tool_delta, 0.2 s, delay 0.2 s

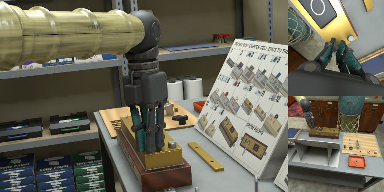R -11 278 831, 0 100 0, 77 -1 -64, 13. Camera 381, -2 21 98, 100 8 0

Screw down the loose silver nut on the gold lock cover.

R500499499500500597487
